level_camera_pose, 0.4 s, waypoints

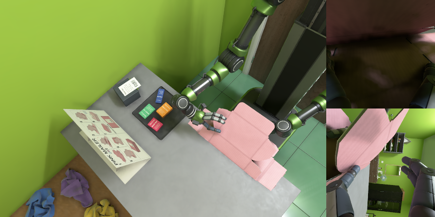R 150 1174 455, 91 6 -41, 12 -99 12, 95, tips 0 -57 145, 12 55 147, -12 55 147. L 245 1295 398, -81 37 -46, -47 5 88, 126, tips 0 103 127, 12 -102 129, -12 -102 128. Base. Camera 1304, -10 90 43, 99 12 0
R537794364591506459512401512095t500500500i500500500m500500500 L561824350419537454453505588126t500500500i500500500m500500500 B500500500

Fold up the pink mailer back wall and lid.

R524784360585493448494400503098t500497500 L562826350419537455453503588126i500500499m500502501
